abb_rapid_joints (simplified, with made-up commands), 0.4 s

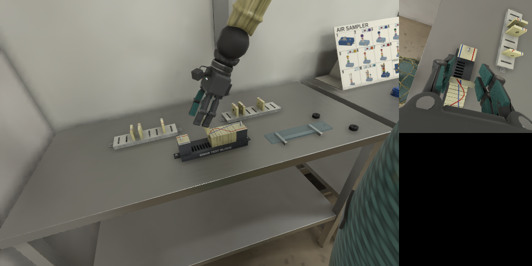R joints 157 12 5 132 48 -14 77, 609 -143 139, 28 40 -88, 82 -57 0, 51. Torso joints 604. Base. Camera 232 259 457, 57 -59 -57, -76 -64 -10
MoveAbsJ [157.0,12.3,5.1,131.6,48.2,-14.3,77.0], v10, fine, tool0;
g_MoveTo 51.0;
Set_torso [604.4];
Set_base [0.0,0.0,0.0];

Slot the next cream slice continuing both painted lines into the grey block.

MoveAbsJ [153.7,15.3,6.7,131.9,48.4,-10.0,74.8], v80, fine, tool0;
g_MoveTo 41.4;
